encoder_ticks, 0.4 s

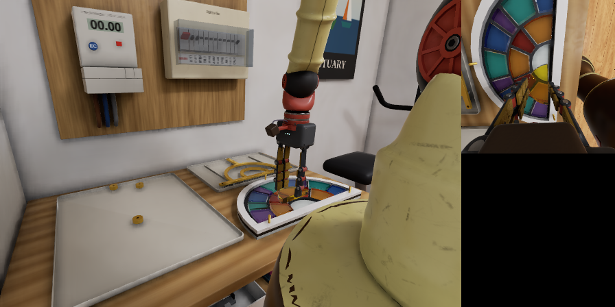R joints 49 9 43 103 2 26 58, 329 -339 77, 1 1 -100, -95 32 0, 46. Torso joints 292. Base. Camera 92 251 361, 57 -76 -30, -80 -60 0
2608,2147,2534,3221,2070,2339,2704,46,292,0,0,2048

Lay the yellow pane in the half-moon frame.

2663,2193,2540,3182,2043,2321,2710,42,292,0,0,2048
